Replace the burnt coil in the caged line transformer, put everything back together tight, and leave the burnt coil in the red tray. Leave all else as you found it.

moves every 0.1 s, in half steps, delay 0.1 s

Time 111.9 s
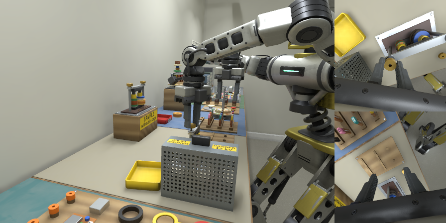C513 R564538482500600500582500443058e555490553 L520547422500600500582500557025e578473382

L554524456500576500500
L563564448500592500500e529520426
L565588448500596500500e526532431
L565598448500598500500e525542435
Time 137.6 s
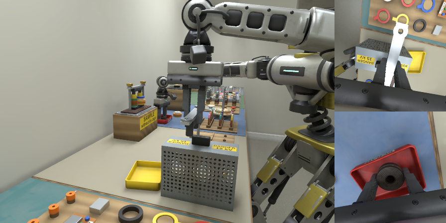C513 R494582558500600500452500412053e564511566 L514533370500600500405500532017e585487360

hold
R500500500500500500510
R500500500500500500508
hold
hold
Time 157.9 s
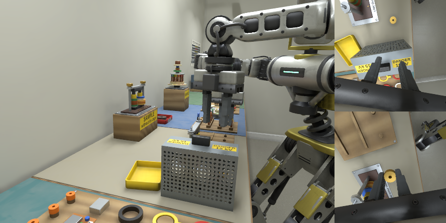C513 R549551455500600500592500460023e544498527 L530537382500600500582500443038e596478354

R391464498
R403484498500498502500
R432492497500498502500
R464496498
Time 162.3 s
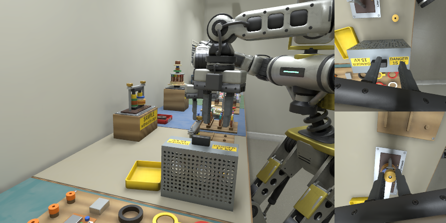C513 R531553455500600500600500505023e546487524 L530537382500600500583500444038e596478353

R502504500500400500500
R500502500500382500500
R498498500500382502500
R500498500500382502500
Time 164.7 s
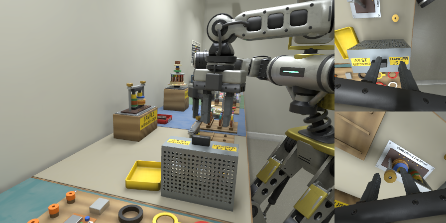C513 R531553455500600500557500418027e544499526 L529537382500600500583500444038e596478353

R500500500500572500460
R500500500500610500490
R500500500500616500490e501490496
R500500500500618500490
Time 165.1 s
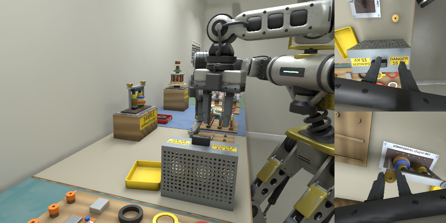C513 R531553455500600500480500402025e544498526 L530537382500600500583500444038e596478353

R500500500500618500500
R500500500500618500500
R500500500498618500500
R500500500498618500500e502486500
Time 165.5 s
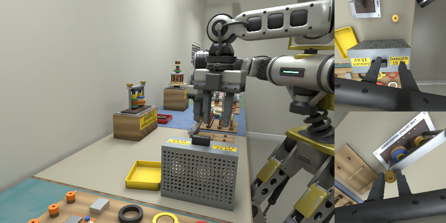C513 R531553455500600500411500455025e544497525 L529537382500600500583500444038e596478353

R500500502500618500500
R500500502500618500500
R500500502500618500500
R502500502500618500500 L500500500
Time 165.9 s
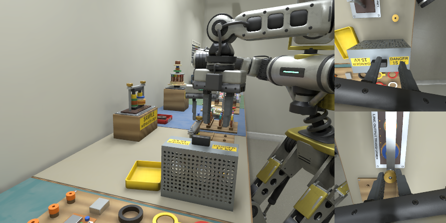C513 R531553455500600500409500542025e544495525 L529537382500600500583500444038e596478353

R502500500500616500500
R502500500500616500500
R502500500500618500500e502486498
R502500500500618500500
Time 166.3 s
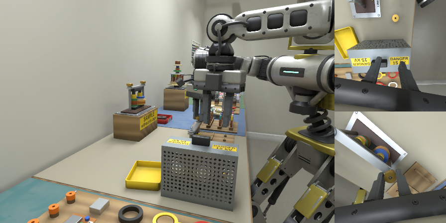C513 R530553455500600500476500597025e545493525 L529537382500600500583500444038e596478353

R502500500500618500500
R502500500500618500500
R502500500500616500500
R502500500500616500500e504482499
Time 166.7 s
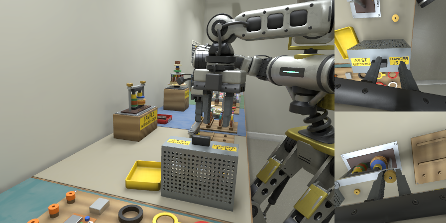C513 R530554455500600500561500579025e545490525 L529537382500600500583500444038e596478353

R502500500500618500500
R502500498500618502500
R502500498500610502500
R502500498500568500500
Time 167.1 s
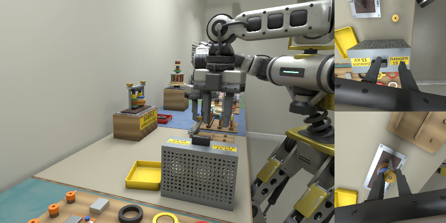C513 R531554455500600500599500515025e546487524 L529537382500600500583500444038e596478353

hold
hold
hold
R500500498500450500519
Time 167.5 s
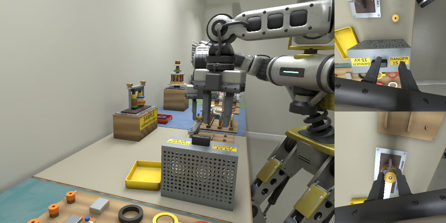C513 R531554455500600500600500510025e546487524 L529537382500600500583500444038e596478353

R500498498500400500500
R502498498500382500500
R502498498500380500500e498510502
R502498498500380500500
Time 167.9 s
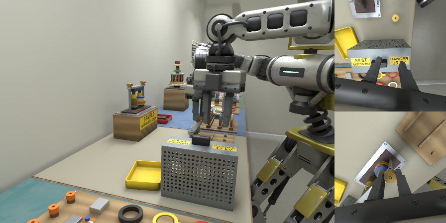C513 R531553455500600500556500583036e545489525 L529537382500600500583500444038e596478353

R502498498500380500500
R498500502500380500500
R498502502500382500500
R500500500500382500500
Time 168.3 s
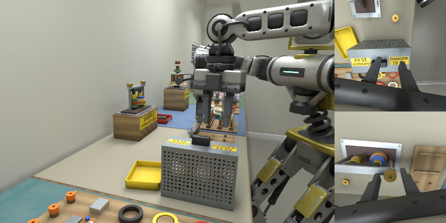C513 R531553455500600500469500595044e545492525 L529537382500600500583500444038e596478353

R500500500500382500500e500502502
R498500500500384500500
R500498500500384500500
R500500500500382500500
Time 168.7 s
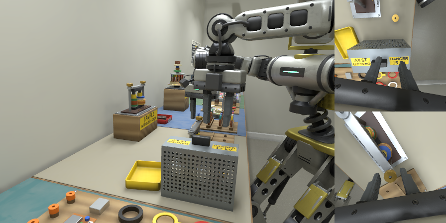C513 R531553455500600500406500535044e544494525 L529537381500600500583500444038e596478353

R500500500500382500500
R500500500500382500500
R500500500500382500500
R500502500500382500500
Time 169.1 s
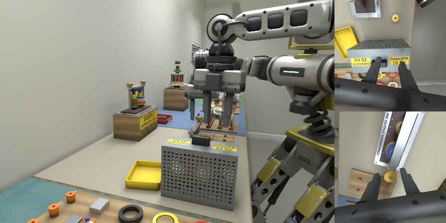C513 R531553455500600500414500448044e544497526 L529537382500600500583500444038e596478353

R500500500500384502500
R500500500500384502500e500500500
R500500500502382500500
R500500500502382500500
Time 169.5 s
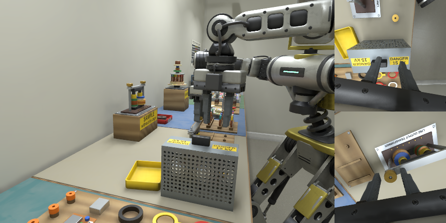C513 R531553455499600500487500401044e544498526 L530537381500600500583500444038e596478353

R500500500500382500500
R500500500500382500500
R500500500502400500460
R500500500500482500460
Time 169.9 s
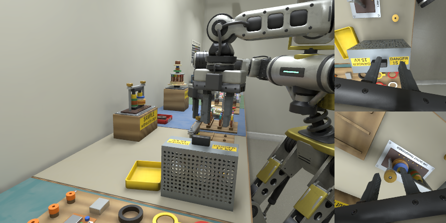C513 R531553455499600500557501418024e544500526 L529537381500600500583500444038e596478353

R500500500500570500474e500494498
R500500500500610500500
R500500500498618500500
R500500500498618500500e502490502
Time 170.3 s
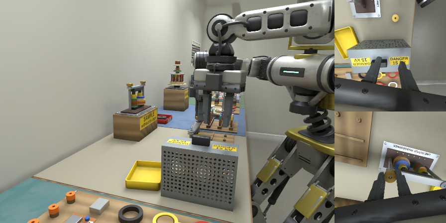C513 R531553455499600500480500402024e544499526 L529537381500600500583500444038e596478353

R500500500500618500500
R500500500500618500500
R500500500500618500500
R500500500498618500500
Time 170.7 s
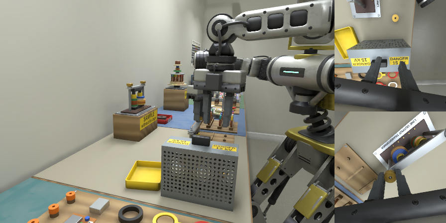C513 R531553454499600500411500455024e544497525 L529537381500600500583500444038e596478353

R500500502498618500500e502490502
R500500502500618500500
R500500502500618500500
R502500502500618500500
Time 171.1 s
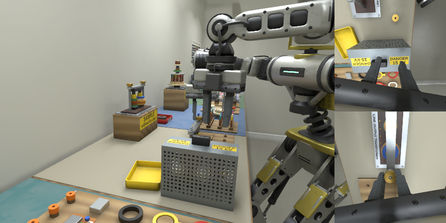C513 R531553454500600500409500542023e544495525 L529537381500600500583500444038e596478353

R502500502500616500500e502486498
R502500502500616500500
R502500500500618500500
R502500500500618500500
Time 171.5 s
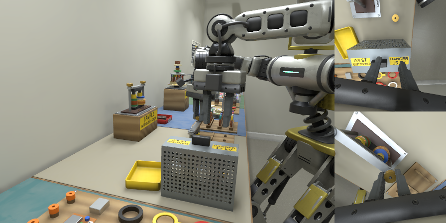C513 R530553455499600500476500597023e545493525 L529537382500600500583500444038e596478353

R502500500498618500500
R502500500498618500500e504482501
R502500500498616500500
R502500500498616500500
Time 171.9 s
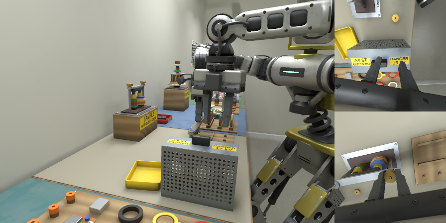C513 R530554455499600500561500579023e545489525 L529537381500600500583500444038e596478353

R502500498498618500500
R502500498498618500500
R502500498498610500500
R502500498498568500500
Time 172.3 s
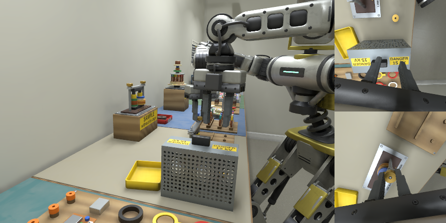C513 R531554455500600501600500509023e546487524 L529537382500600500583500444038e596478353

hold
hold
R500500498498500500500
R500500498498492500521
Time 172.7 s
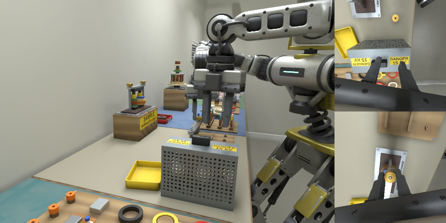C513 R531554455500600500600500505023e546487524 L529537382500600500583500444038e596478353

R500500498500450500500
R500500500500404500500
R500500500500386500500
R500500500500384500500
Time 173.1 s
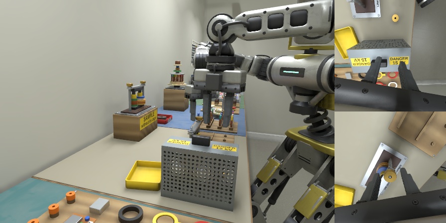C513 R531554455500600500580500560044e545489525 L529537381500600500583500444038e596478353

R500500500500382500500e498508500
R500500500500382500500
R500500500500382500500
R500500500500382500500
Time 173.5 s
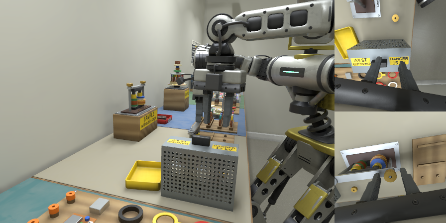C513 R531554455500600500491500600044e545492525 L529537381500600500583500444038e596478353

R500500500500382500500
R500500500500384500500
R500500500500384500500e500504502
R500500500500382500500
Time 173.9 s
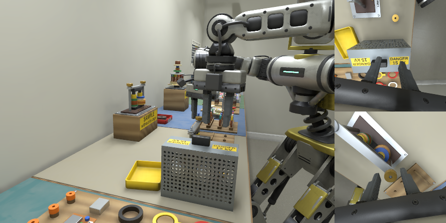C513 R531553455500600500417500555044e544494525 L529537381500600500583500444038e596478353

R500500500500382500500
R500502502500382500500
R500500500500382500500
R500500500500382500500
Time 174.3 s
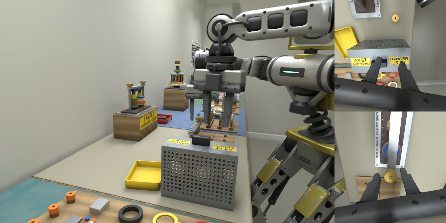C513 R531554455500600500402500480044e544496526 L529537382500600500583500444038e596478353

R500500500500384500500e500504502
R500500500500384500500
R500500500500382500500
R500500500500382500500
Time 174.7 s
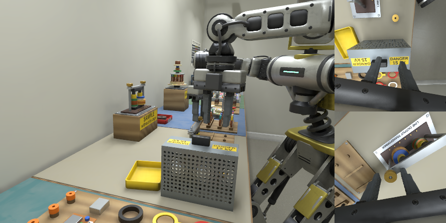C513 R531554455500600500455500411044e544498526 L529537381500600500583500444038e596478353

R500500500500382500500
R500500500500382500500
R500500500500384502500e500500500
R500500500500400502460
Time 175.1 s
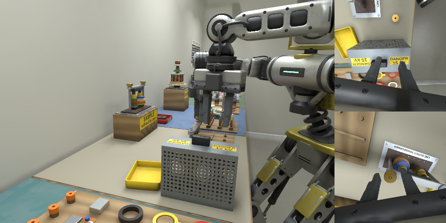C513 R531554455499600499550500413044e544499526 L529537382500600500583500444038e596478353

R500500500502482500460
R500500500500570498464
R500500500500610500500
R500500500500618500500
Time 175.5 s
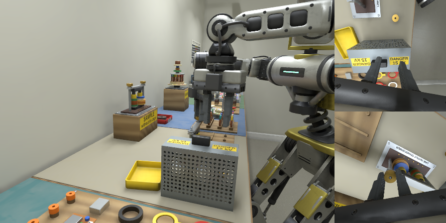C513 R531554455500600500514500401024e544499526 L529537381500600500583500444038e596478353

R500500500500618500500e502488502
R500500500500618500500
R500500500500618500500
R500500500500618500500
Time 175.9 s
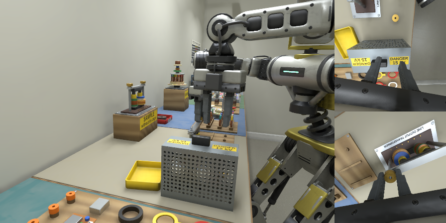C513 R531554454500600500423500436024e544497525 L529537381500600500583500444038e596478353

R500500502500618500500
R500500502500618500500
R500500502500618500500e502488500
R500500502500616500500 L500500500
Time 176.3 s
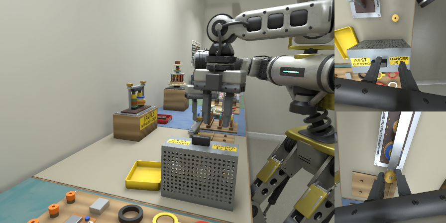C513 R531554454500600500400500509024e544496525 L529537381500600500583500444038e596478353

R502500502500616500500
R502500502500618500500
R502500502500618500500
R502500502500618500500e502486498
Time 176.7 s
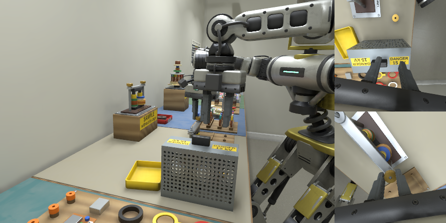C513 R530554455500600500455500589024e544494525 L529537381500600500583500444038e596478353

R502500500500618500500
R502502500500618500500
R502502500500616500500
R502502500500616500500
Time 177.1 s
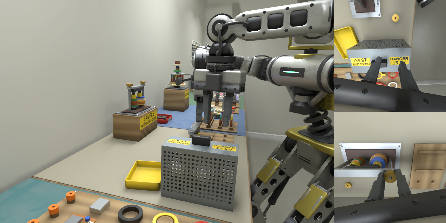C513 R530554455500600500542500591024e545491525 L529537381500600500583500444038e596478353

R502502500500618500500
R502502498500618502500e504482499
R502502498500618502500
R502502498498610500500
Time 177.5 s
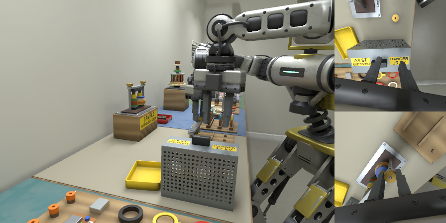C513 R531554455500600500597500524024e546488524 L529537381500600500583500444038e596478353

R502502498498568500500
hold
R500500498500502500500
hold
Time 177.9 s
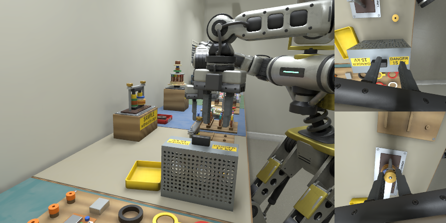C513 R531554455500600500600500505024e546487524 L529537381500600500583500444038e596478353

R500500498500492500520
R500500498500450500500
R500500498500404500500
R500500500500386500500
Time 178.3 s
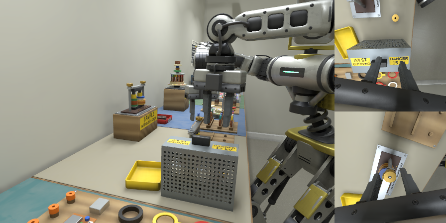C513 R531554455500600500586500551044e545489524 L529537381500600500583500444038e596478353

R500500502500384500500e499508506
R500500500500382500500
R500500500500382500500
R500500500500382500500
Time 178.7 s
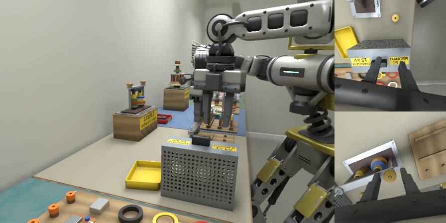C513 R531554455500600500525500597044e545492525 L529537381500600500583500444038e596478353

R500500500500382502500
R500500500500382502500
R500500502500384500500e500502502
R498500500500384500500
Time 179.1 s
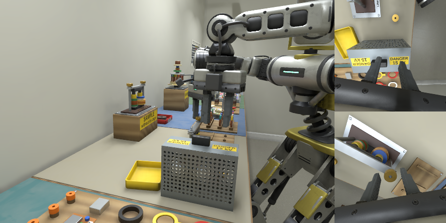C513 R531554455500600500440500580044e545494526 L529537381500600500583500444038e596478353

R498500500500382500500
R500500500500382500500
R500500500500382500500
R500500500500382500500
